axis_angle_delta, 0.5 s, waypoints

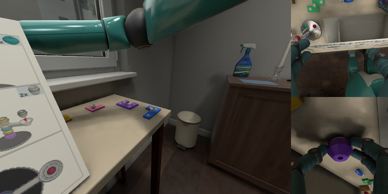R 562 58 24, 10 39 -92, -97 25 1, 36, tips 0 -27 145, 12 25 147, -12 27 146. L 432 266 331, 0 0 -100, 0 -100 0, 98, tips 0 58 146, 12 -57 146, -12 -57 146. Base. Head -46 20. Camera 162 -67 201, 65 -68 -34, -72 -70 0

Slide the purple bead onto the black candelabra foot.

right position: -0.2 0.0 4.0; gripper: 2.0; thumb: 0.0 1.5 -0.5; index: 0.0 -1.0 -0.3; middle: 0.0 -1.2 -0.3
left gripper: 8.2; thumb: 0.0 -1.2 0.1; index: 0.0 0.9 0.1; middle: 0.0 0.9 0.1
base: 0.0 0.0 0.0
